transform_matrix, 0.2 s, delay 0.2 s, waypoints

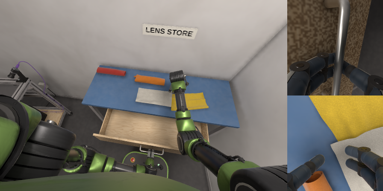R 645 -119 915, 5 0 -100, -96 26 -5, 32, tips 0 -25 146, 12 24 147, -12 24 147. L 210 -21 737, 81 0 -59, -59 0 -81, 0, tips 0 8 143, 12 1 144, -12 1 143. Base. Camera 100 11 1670, 51 9 -86, 17 -99 0
right matrix: -0.262 -0.964 0.055 0.645 -0.965 0.262 0.001 -0.119 -0.015 -0.052 -0.999 0.915; gripper: 0.032; thumb: 0.000 -0.025 0.146; index: 0.012 0.024 0.147; middle: -0.012 0.024 0.147
left matrix: 0.000 -0.585 0.811 0.210 -1.000 0.004 0.003 -0.021 -0.005 -0.811 -0.585 0.737; gripper: 0.000; thumb: 0.000 0.008 0.143; index: 0.012 0.001 0.144; middle: -0.012 0.001 0.143
base: 0.000 0.000 0.000

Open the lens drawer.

right matrix: -0.262 -0.964 0.050 0.645 -0.965 0.262 -0.002 -0.118 -0.012 -0.049 -0.999 0.915
left matrix: 0.000 -0.609 0.793 0.196 -1.000 0.001 0.001 -0.022 -0.001 -0.793 -0.609 0.739; thumb: 0.000 -0.003 0.138; index: 0.012 0.005 0.141; middle: -0.012 0.005 0.141
